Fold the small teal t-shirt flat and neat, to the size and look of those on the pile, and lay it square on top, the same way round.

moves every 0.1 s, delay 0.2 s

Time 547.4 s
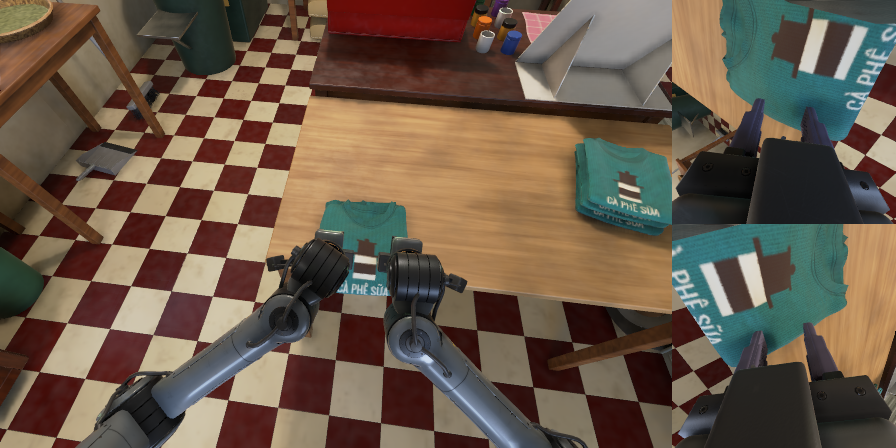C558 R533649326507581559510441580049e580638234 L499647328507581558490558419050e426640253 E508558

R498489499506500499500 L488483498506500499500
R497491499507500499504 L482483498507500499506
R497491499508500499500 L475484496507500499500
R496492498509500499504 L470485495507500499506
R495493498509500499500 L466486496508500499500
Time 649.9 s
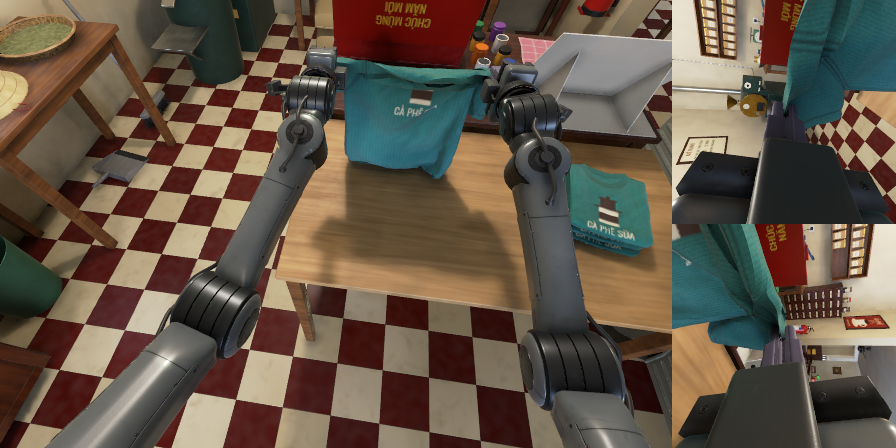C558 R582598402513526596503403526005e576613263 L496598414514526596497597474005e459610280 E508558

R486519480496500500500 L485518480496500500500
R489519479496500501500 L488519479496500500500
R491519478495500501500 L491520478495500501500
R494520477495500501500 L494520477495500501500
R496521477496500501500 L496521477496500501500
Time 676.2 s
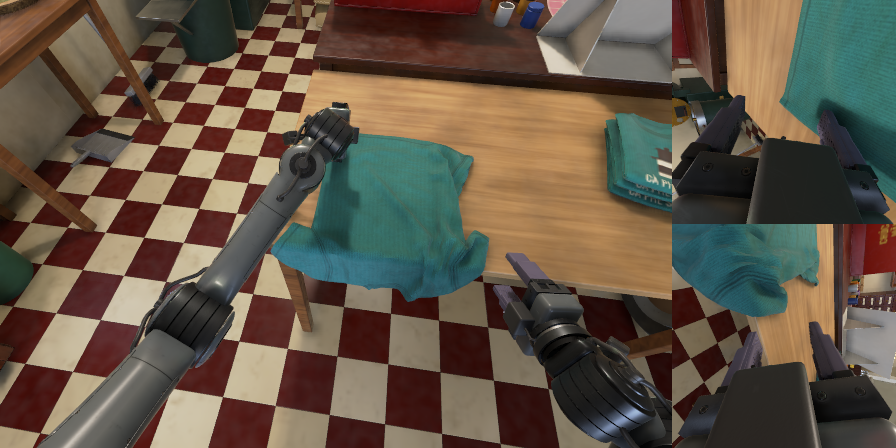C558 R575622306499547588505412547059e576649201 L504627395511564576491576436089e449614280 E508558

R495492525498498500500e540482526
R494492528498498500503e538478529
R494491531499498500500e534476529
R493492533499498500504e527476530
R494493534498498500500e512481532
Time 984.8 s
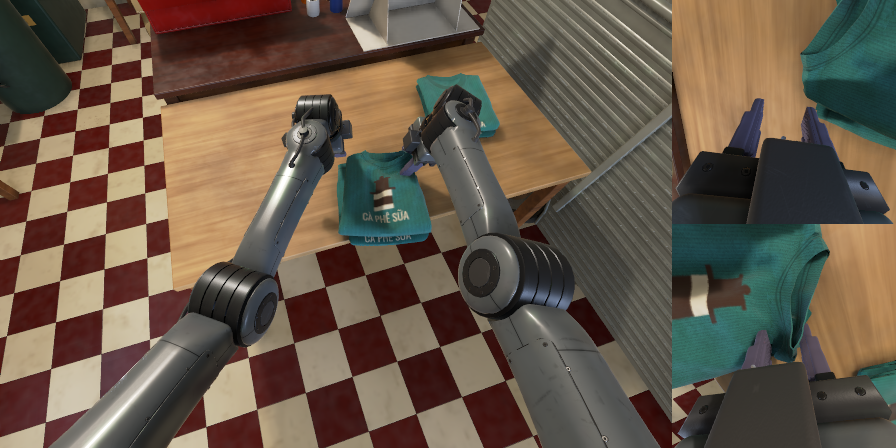C562 R543657377474595517492480598036e553588280 L503651390521586547507546412048e467606277 E505562

R500498506503500500503 L495491498501500500504
R500499507504500500500 L494490498
R501498507505500500500 L492489497501500500500
R500498507505500501500 L491488496502500501500
R499499507505500501500 L489488494502500501504
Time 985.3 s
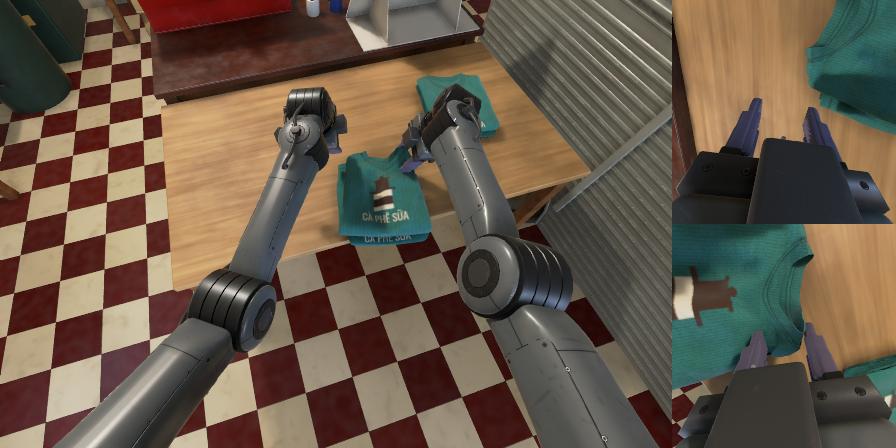C562 R543656381474594524492473596046e552590279 L500645388521585548507548412052e466610275 E505562

R500499508505500500500 L488487493
R500499508504500500503 L488486492501500500500
R500498509505500500500 L487485491502500500500
R500498509505500501500 L485485491502500500503
R499500508505500501500 L484486490
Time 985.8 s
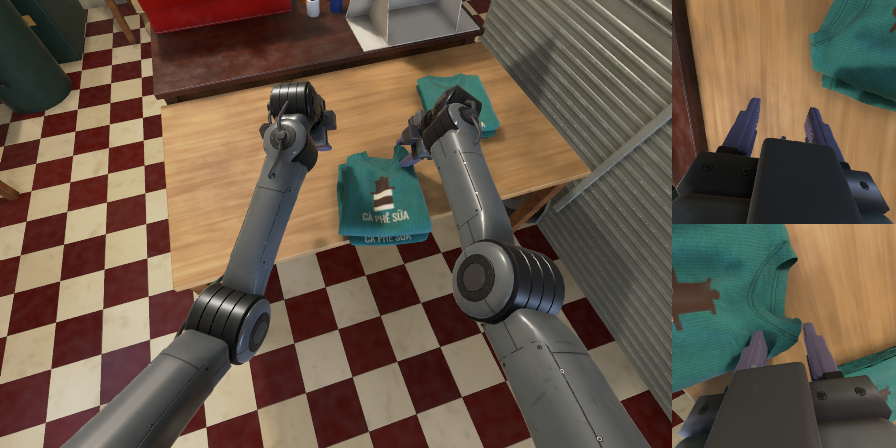C562 R543655385473591532492465593046e552592279 L493637384520584551507551414056e463617272 E505562

R500499508505500500500 L486486491501500500500
R500499507504500500500 L489487493
R500499506503500500500 L490491493
R501499505502500500500 L493493495501500500500
R501500504502500500500 L495494497
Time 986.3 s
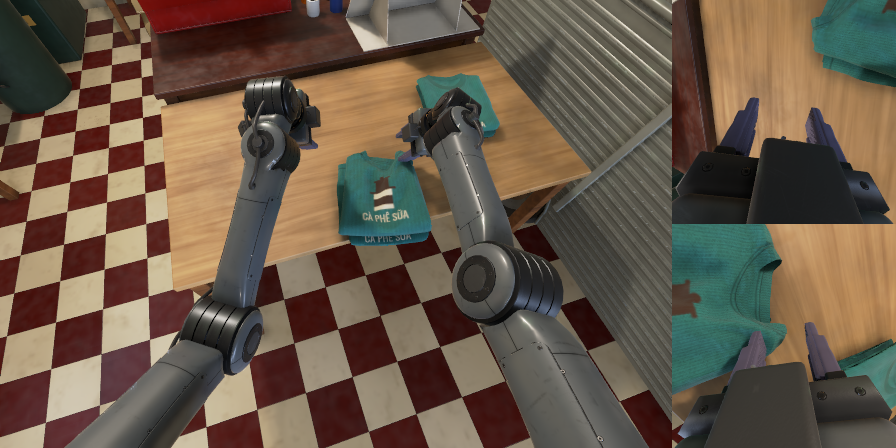C562 R543654389473588539492457590049e552592279 L486630379520583552507552415059e459621269 E505562

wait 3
L500500500
hold
hold
R500499500
R500498500
R500497500
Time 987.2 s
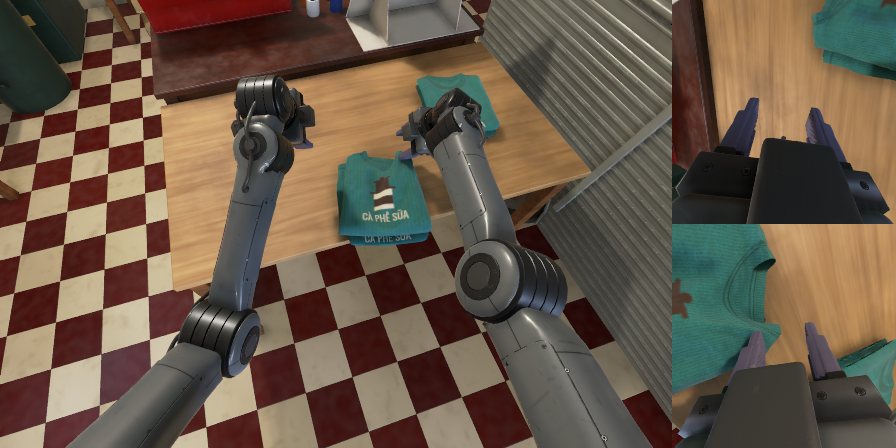C562 R543654390473587541492456589049e553591279 L484629378520582553507553416059e459622269 E505562

R500495500
R500494500
R500493500501500501500
R501492500
R501491500
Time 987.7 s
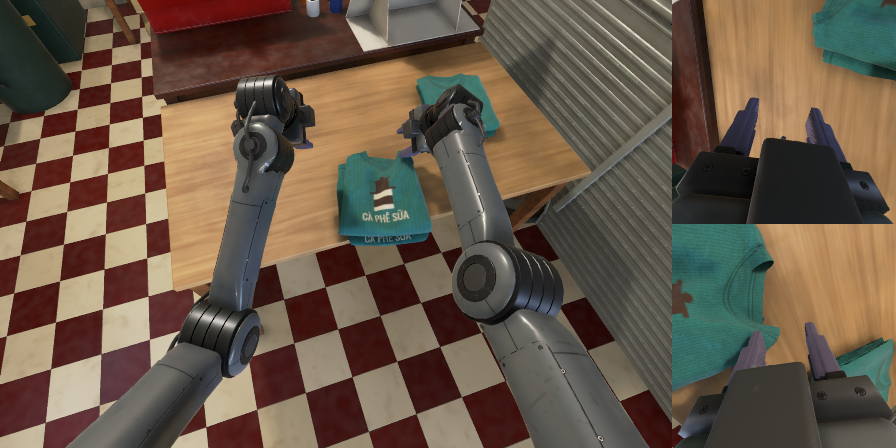C562 R543652390472587541493456589049e551593278 L484629378520582553507553416059e459622269 E505562

R502490500
R502490500
R502491500
R502491500501500500503
R505490498502500500500
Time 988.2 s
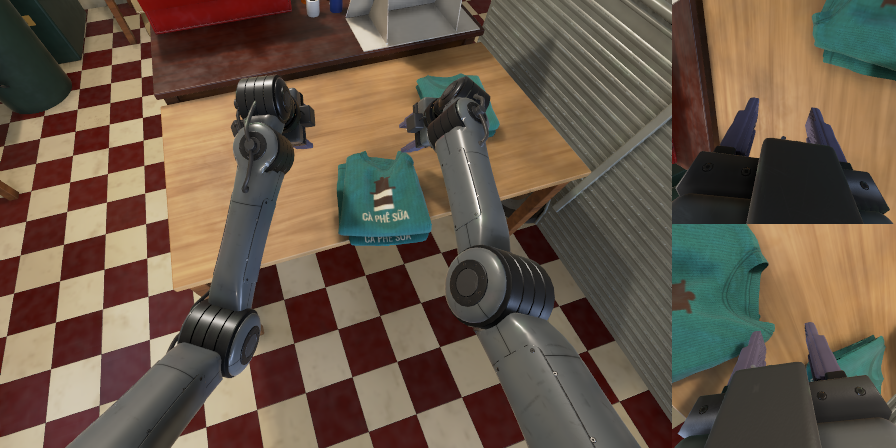C562 R544647390472586542493455589049e550593278 L484629378520582553507553416059e459622269 E505562

R507489495503500500505
R511489491503500500500
R514489486503500500507
R518488482503500500500
R521488479503500500500
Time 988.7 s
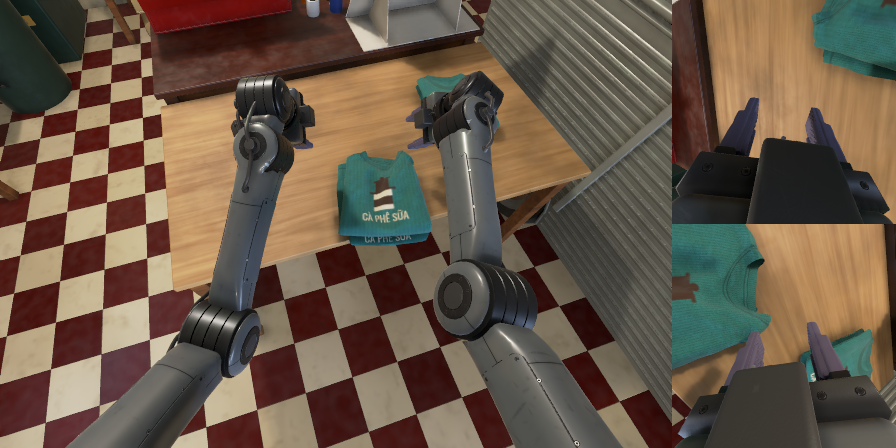C562 R548641387472584546493451587056e547603274 L484629378520582553507553415059e459622269 E505562

R523488477503500500500
R523488476503500500503
R521489479503500501500
R518491482
R514494487501500500500
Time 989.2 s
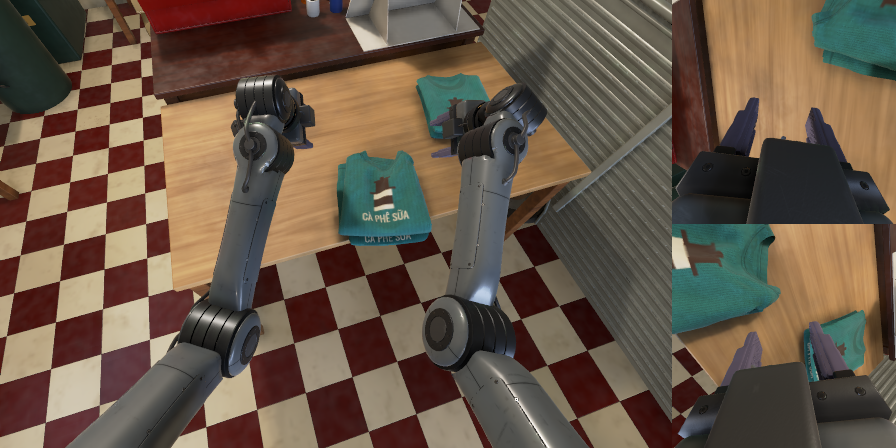C562 R560634375472581551493445583059e546615266 L484629378520582553507553415059e459622269 E505562

R509496491
R504498496
R501499499
hold
hold
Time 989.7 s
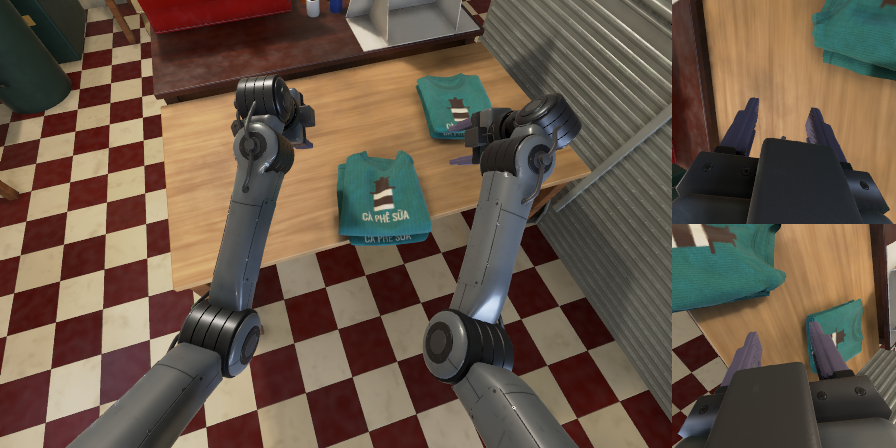C562 R566631369472580552493444583059e547618264 L484629378520582553507553415059e459622269 E505562

R499501500 L502501498
R498501499 L504501496
R496500497 L506502494499500500500
R495500496499500500500 L507503492
R494502496 L509503490499500500500
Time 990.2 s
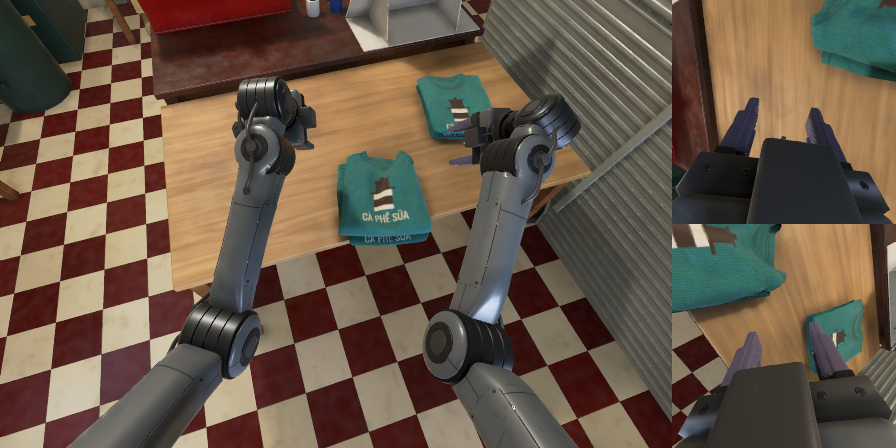C562 R565631369472580552494444583059e547619263 L486629377520582553507553415059e459623268 E505562

R493502496498500500497 L510504489
R491502495 L512506487499500500500
R491503494498500500500 L513507486498500500497
R491505493498500500500 L514507486
R491505493498500500500 L514508486498500500500
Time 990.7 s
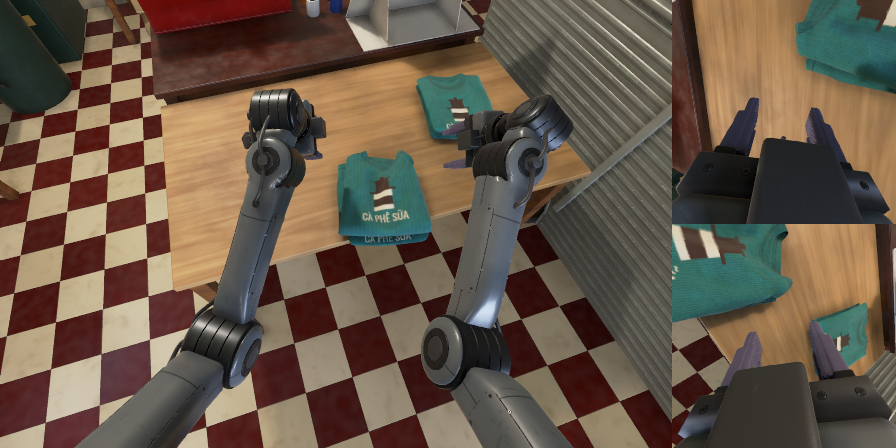C562 R561632366472582550494446584059e546621262 L491632371520583551507551414059e459626264 E505562

R490505493498500500495 L514508486
R490506494498500500500 L514508487499500499500
R491507494498499500500 L513509487498500499497
R491507494498499500497 L512509488498500500496
R491507494497500500500 L512510489498500500500
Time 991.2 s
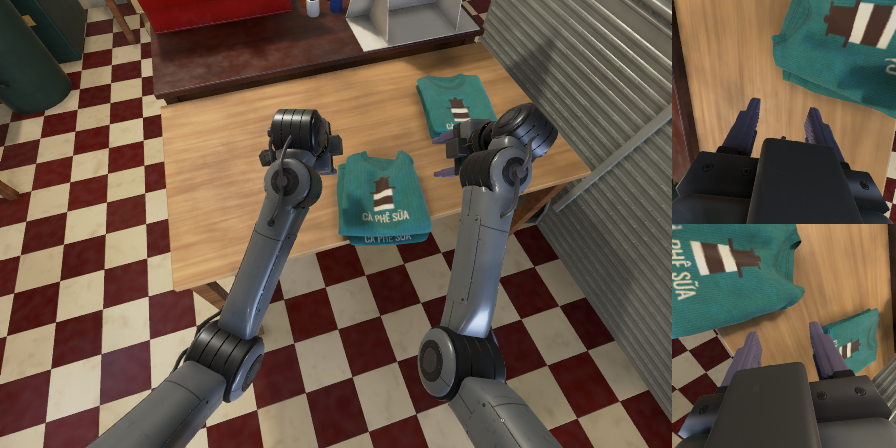C562 R556635363472584547493450586054e545624259 L499636363520585549508549413052e460629260 E505562

R492507494 L510509491
R496504497499500500500 L507505495
hold
Re498502497
R500500500
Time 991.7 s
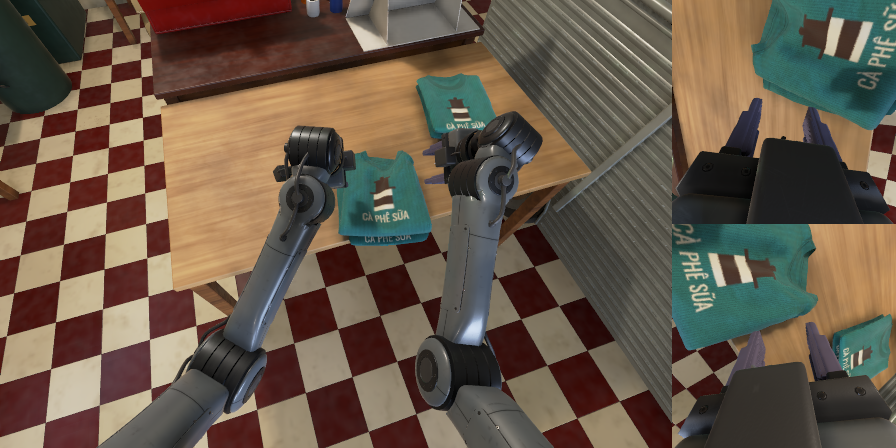C562 R552638360472585544493453588051e545625257 L504640359520586547508547412052e460631258 E505562

hold
hold
hold
Re497498501
Re497497502
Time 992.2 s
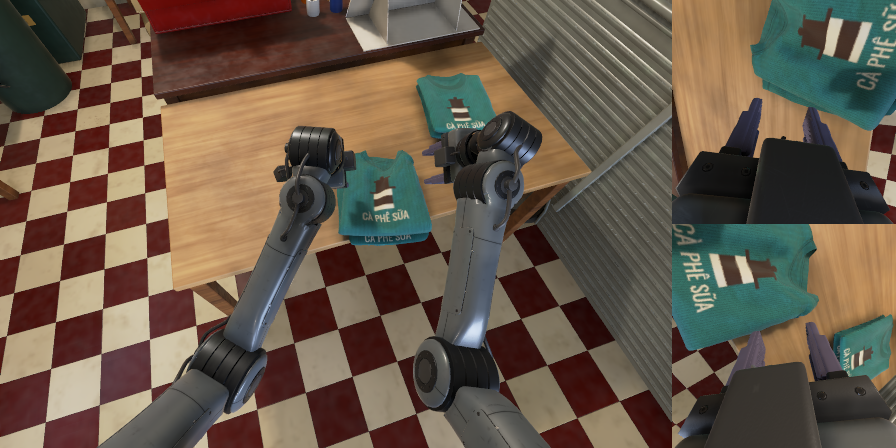C562 R552638360472585544493453588051e544626256 L504640359520586547508547412052e460631258 E505562

Re498500499
R500500500500500499500e498494506
Re500491509
hold
Re502491509
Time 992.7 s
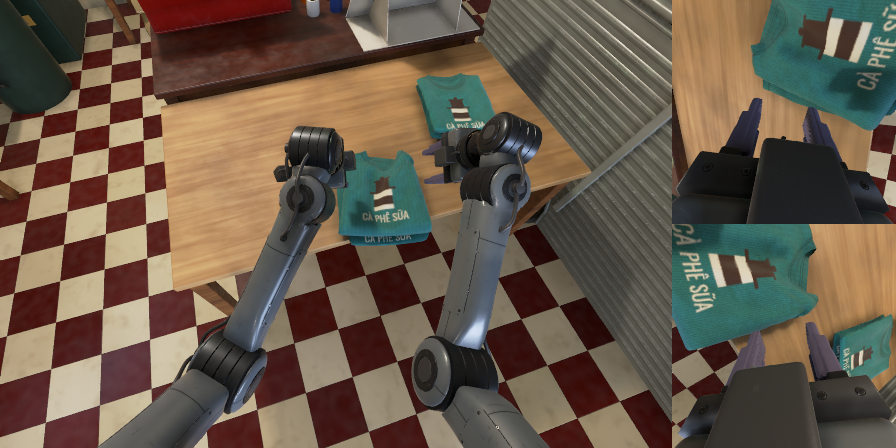C562 R552638361472586543493453588051e544624257 L504640359520586547508547412052e460631258 E505562

Re504491510
Re504492509
Re505492508
R497502498499500500500 L503503497499500500500
R494506496498500500500 L508508493
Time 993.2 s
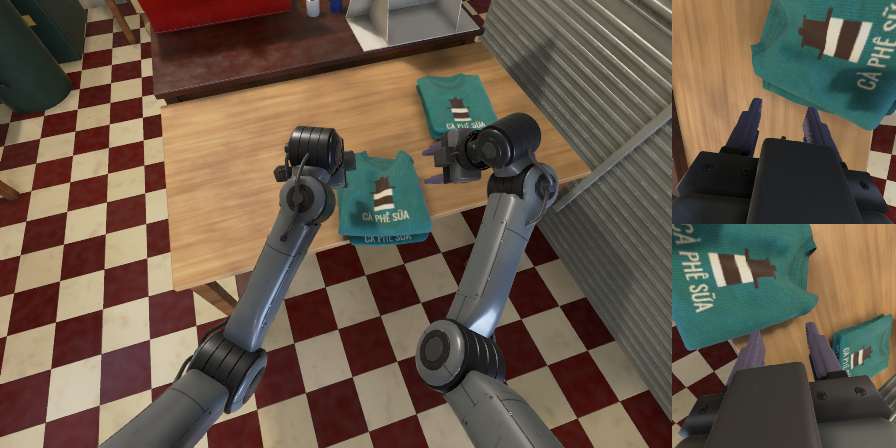C562 R552638360472586544493453588051e546620262 L504640359520586547508547412052e460631258 E505562

R491510493e498502498 L510511491498500500500
R490511493498500500500e498504496 L510511492
R491512494e497507493 L511512493499500500500
R491513494 L510513493499500500500
R491514494499500500500 L508513494
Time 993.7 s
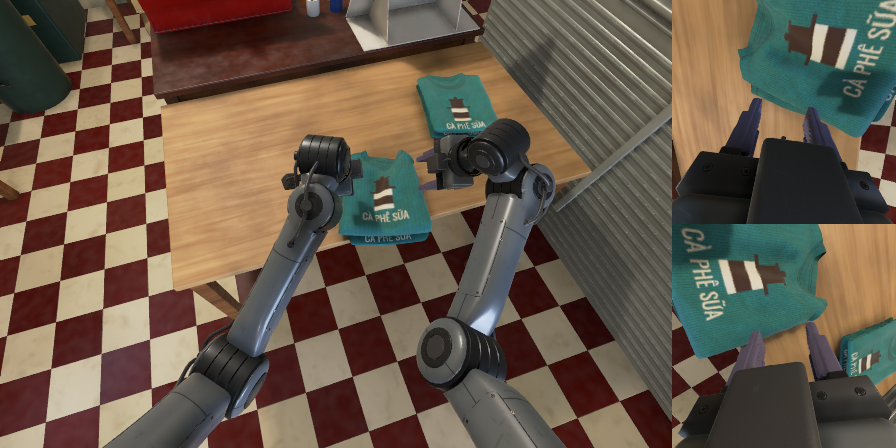C562 R548642357473587541493455589051e545622260 L509645355520587545508545411052e461632256 E505562

R493514495498500500500 L507513495499500500500
R495513497 L505511497498500500500
R498510499 L503509499
R500509500 L501508499e505500496
R500509499 L500507499e505500496
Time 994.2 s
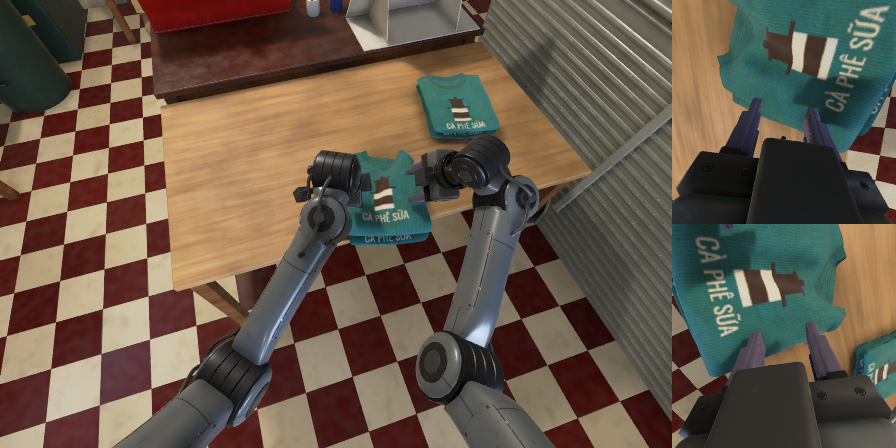C562 R544650355473588540493457590051e547626256 L513652353520588543508542410052e462633254 E505562

R500507499 L501506500e502501497
R500506500 L500506500
R499505501 L499505500
R500504500 L500504500
R500503500 L500503500
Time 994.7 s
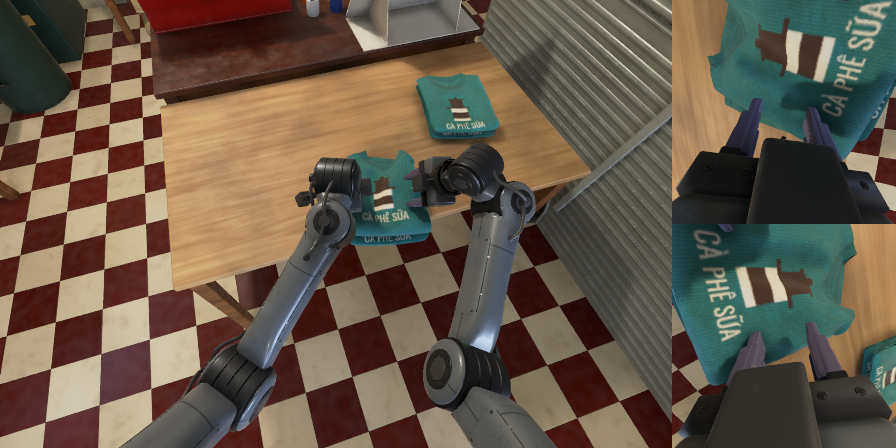C562 R544654355473588540493457590051e549628255 L513655352520588543508542410052e464633252 E505562

R500503500 L500502500
hold
R500502500 L500501500
hold
hold
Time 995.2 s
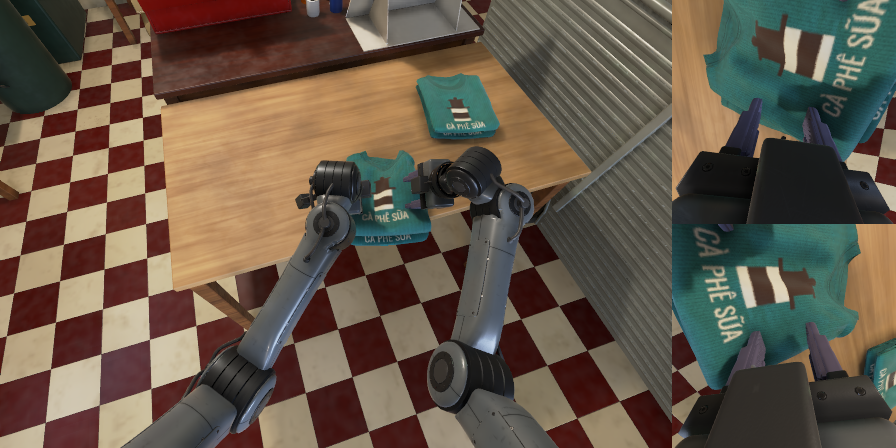C562 R544655355473588540493457590051e550629254 L513657352520588543508542410051e464634252 E505562

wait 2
R500500499 L500500499
L500500498
R501500498 L501500497
R501500498 L501500496
R501500497 L501500496
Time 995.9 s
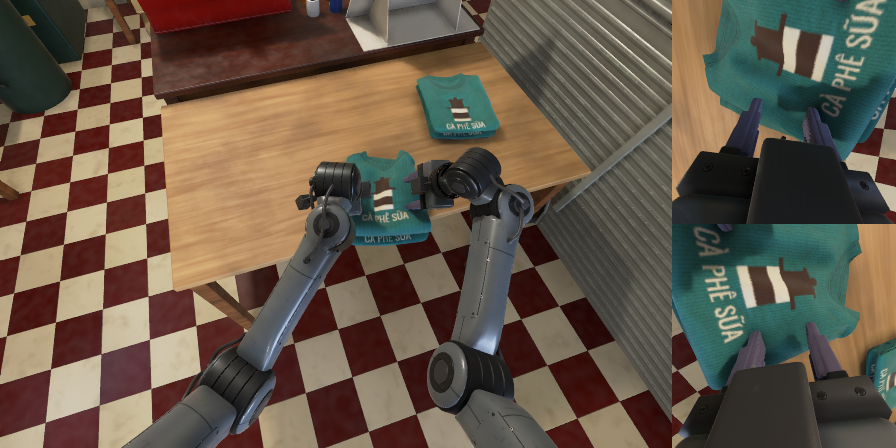C562 R545656354473588540493457590051e550629254 L513657352520588543508542410051e463634252 E505562

R501500497 L500500496
R500500498 L500501496
R500500498 L501501496
R500500497 L501500496
R501501497 L501500496
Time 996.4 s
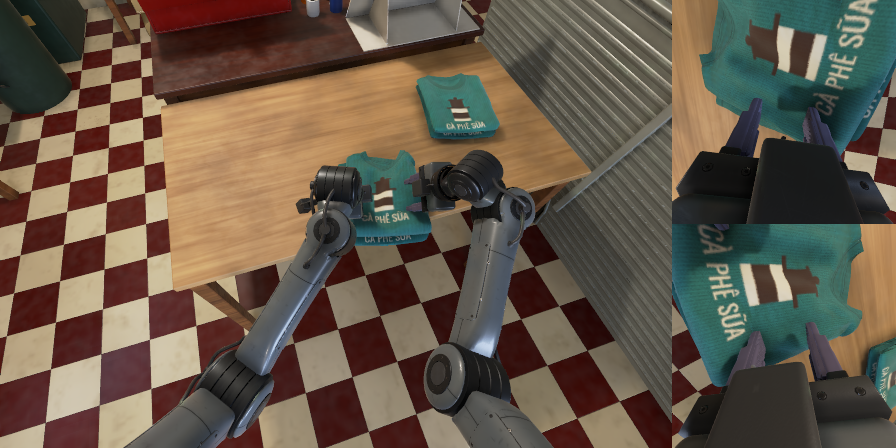C562 R545656353473588540493457590051e549629253 L513657350520588543508542410051e463635250 E505562

R501501497 L501500496
R501500497 L501500496
R501500498 L501500496
R500501498 L501501497
R500501498 L501501497
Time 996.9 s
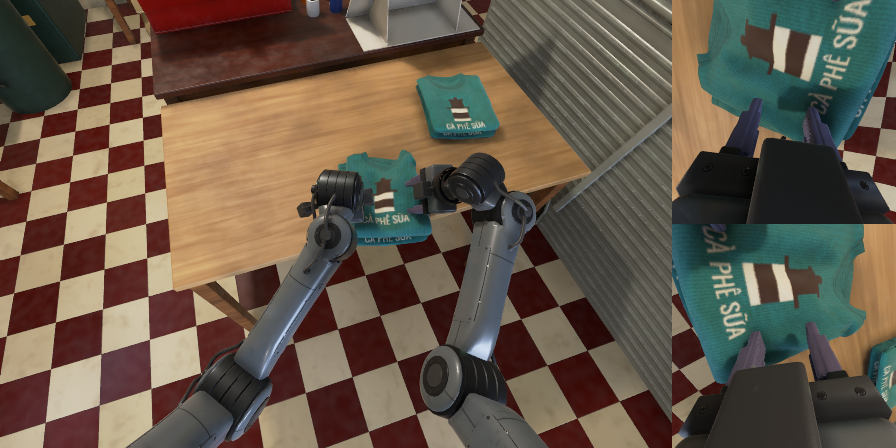C562 R545656352473588540493457590051e547630253 L514657347520588543508542410051e462636249 E505562

R501500498
L500500498
hold
hold
hold
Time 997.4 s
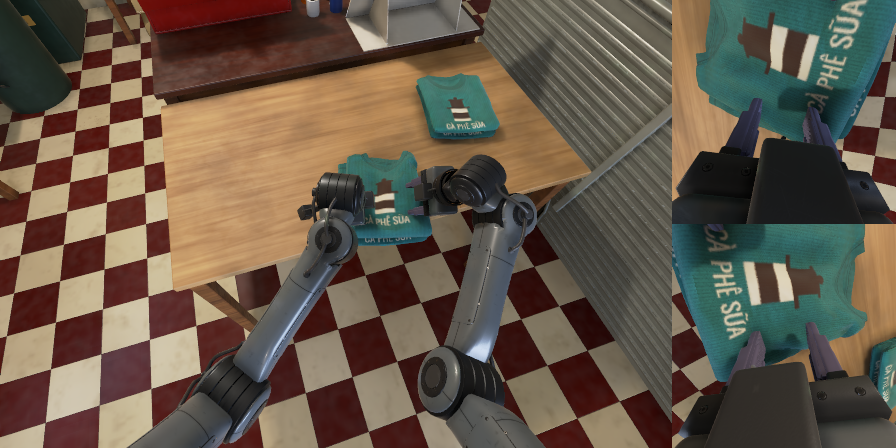C562 R546656351473588540493457590051e547630252 L514657346520588543508542410051e461636249 E505562

hold
L500501501
L500502501
L500502501
L500502500
L500503500
hold
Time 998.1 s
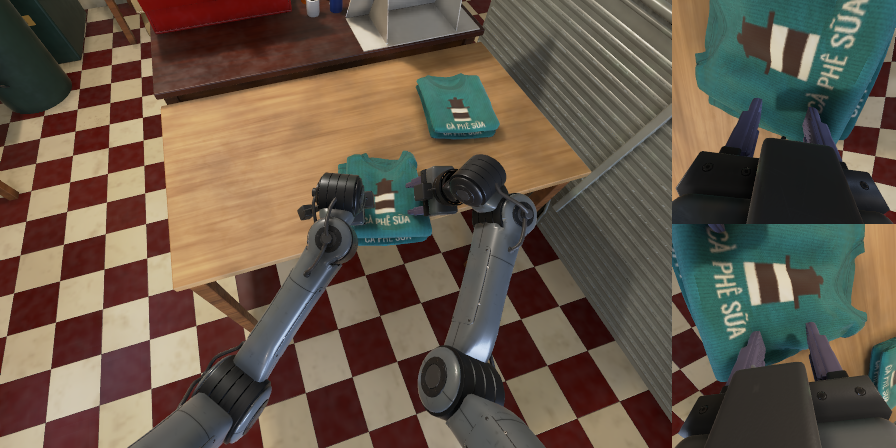C562 R546656351473588540493457590051e547630252 L514658347520588543508542410051e462636249 E505562

L500502500
hold
L499502500
hold
L500502499
L500502498
L500501497
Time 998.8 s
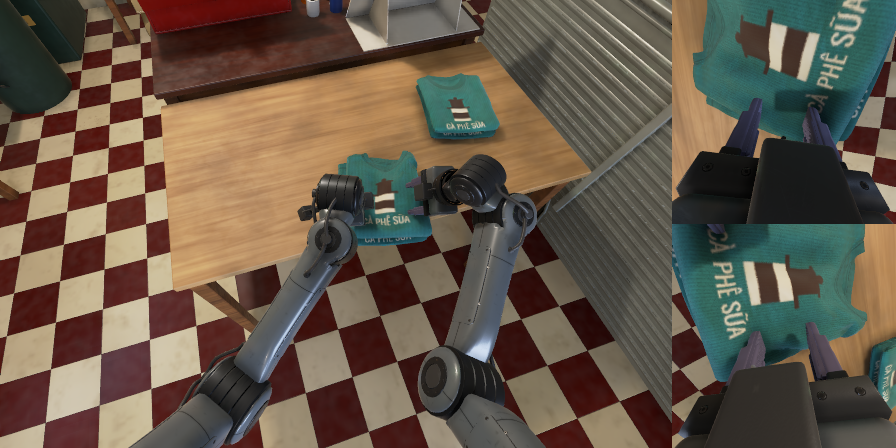C562 R546656351473588540493457590051e547630252 L514659347520588543508542410051e462637248 E505562

L500502496
L501502495
L501501495
L501502494
L501502494
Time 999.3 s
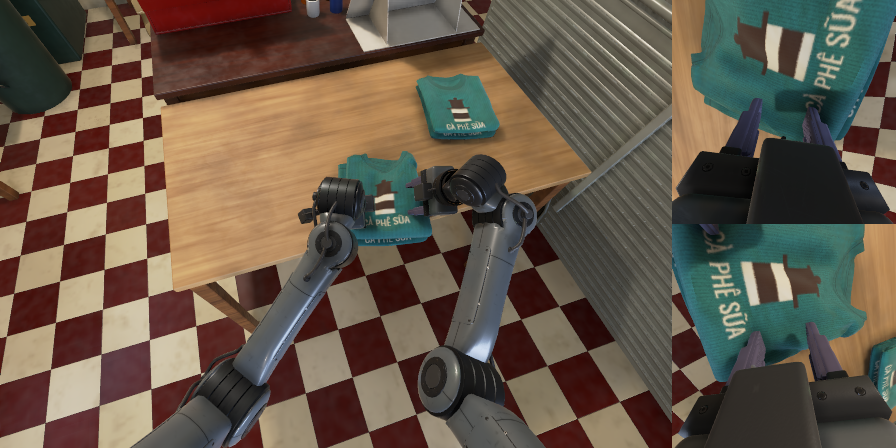C562 R546656351473588540493457590051e547630252 L514659345520588543508542410051e461637248 E505562

L500501495
L500502496
L501502497
hold
hold
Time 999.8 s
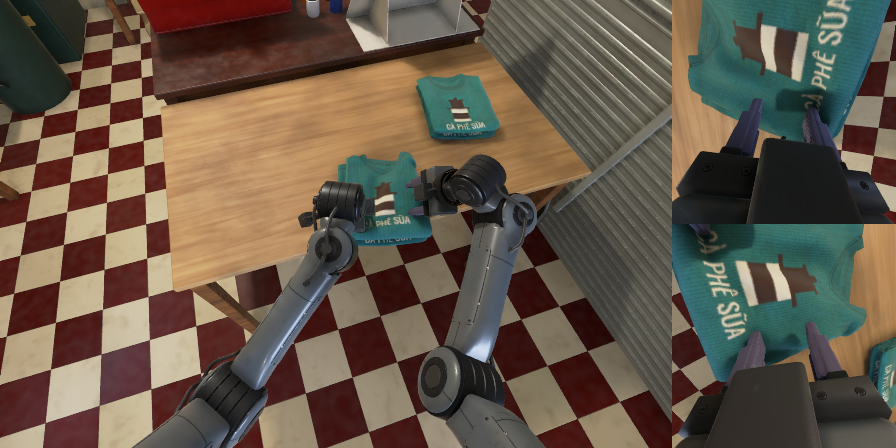C562 R546656351473588540493457590051e547630252 L515659343520588543508542410051e460638247 E505562

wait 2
R500499499 L500500498
R500497499501500500500 L500498498
R500495500502500500500 L500496499501500500500
R500493500502500500500 L500493500
R500491500503500501500 L500491501501500500500
R501490501504500501503 L499490502501500500503
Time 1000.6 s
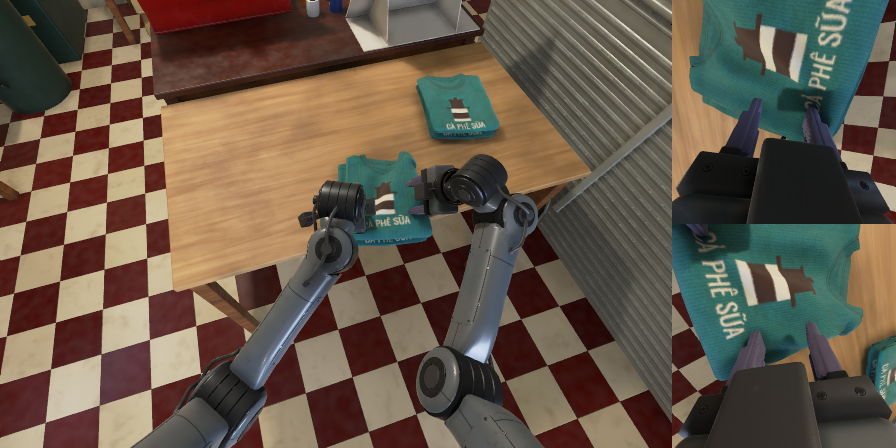C562 R546654351473587541493455589051e545630252 L514657343520588544508543410051e459638247 E505562

R501489501504500500500 L498488501502500500500
R500487500505500500506 L499487501502500500505
R500485500506500500500 L499486501502500500500
R501485500506500501500e497498501 L498485500503500500500
R502486500506500501500e500498502 L497486500
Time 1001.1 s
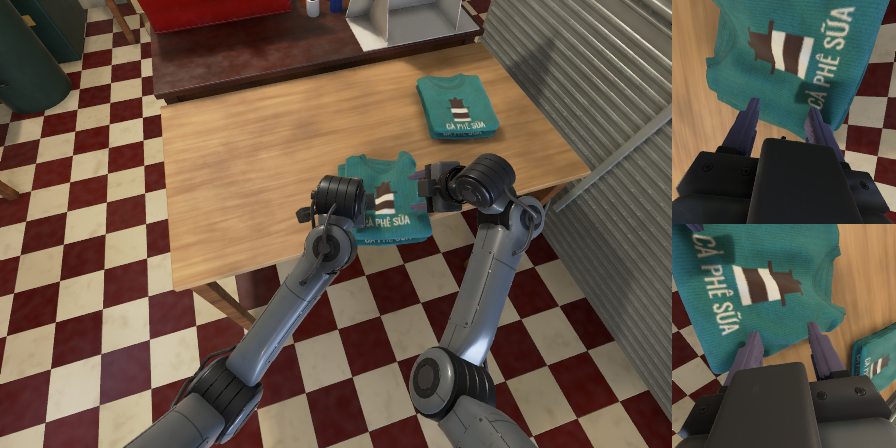C562 R546648351472583549493448585057e542630251 L514651344520586546508546411057e457637250 E505562

R501487500506500500504 L498488500502500500505
R501491500506500500500 L498489500503500500500
R501492499506501500500 L496491499503500500503
R502492498506502499500 L495491499503499500500
R501493498505503499503 L494491498503499501503
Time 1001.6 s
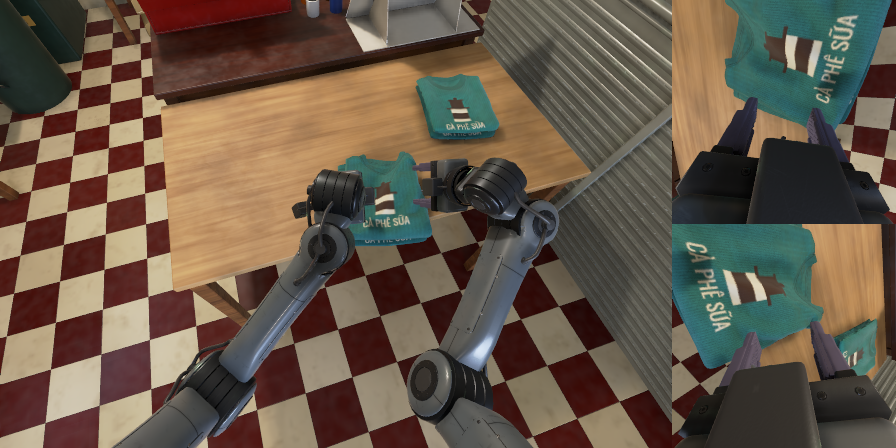C562 R546641351472576558494438578061e544631249 L512644343520584551508550414065e454637251 E505562

R502494498505503499500 L493490497503499501500
R502493497505503499500 L491492496502499500503
R503493496505503498500 L489492494502499500500
R503494495506503498504 L487492493503499501503
R503494494506503499500 L487492493503499501500
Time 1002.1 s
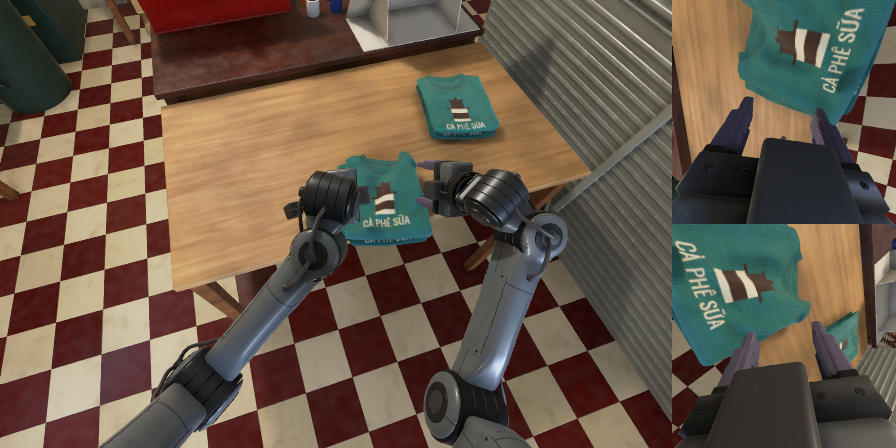C562 R548637350477571567497431572064e552638242 L508639342518581555509555417071e447638252 E505562

R503494493505503499500 L486492492503499500503
R503494493505503499500 L483492491503499500500
R503495493506503499503 L482493490503499500503
R504495492506503498500 L481493489
R504495491505503498500 L480494487502499501503
